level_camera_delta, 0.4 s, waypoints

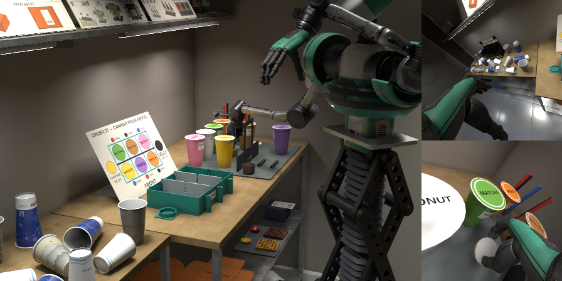R 97 689 2473, 1 100 0, -10 0 100, 49, tips 15 17 125, 24 81 126, 6 81 126, -10 40 65, -21 39 58. L 196 225 1477, 0 100 0, 93 0 37, 96, tips 15 12 123, 21 -106 124, 4 -106 125, -13 -107 122, -28 -104 102. Base. Camera 754, 0 26 97, 100 1 0

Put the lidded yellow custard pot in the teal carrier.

R500495500500500500525t500485500i500510500m500509500r500500500l500500501 L500500500 B500500500
